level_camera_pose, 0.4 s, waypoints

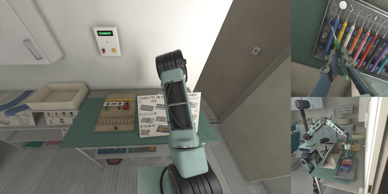R 174 590 628, 0 100 -1, 77 1 63, 10. Base. Camera 682, 0 69 72, 100 0 0
R543648407500600499577501563010 B500500500

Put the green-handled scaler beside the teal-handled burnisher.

R571648415500600500598500521007 B500501500
